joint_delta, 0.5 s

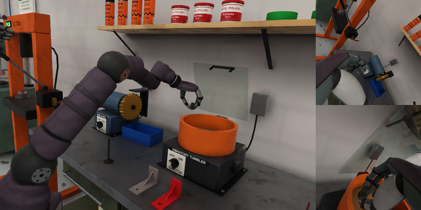R joints 47 18 22 85 -89 56 103, 543 -742 296, 17 -33 -93, -1 -94 34, 15, tips 15 26 139, 21 58 141, 4 54 140, -12 51 136, -27 53 121. L joints -58 -27 2 111 -34 53 121, 374 25 603, 27 -92 -29, -87 -36 34, 114, tips 15 24 137, 21 -109 141, 4 -109 141, -13 -110 136, -28 -111 118. Torso joints 524. Camera -522 -483 547, 97 -8 -24, -6 -100 7

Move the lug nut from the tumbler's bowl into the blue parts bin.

R474527528561400362475485t502519494i499489495m500493497r500500500l500500500 L500500500501500499500500
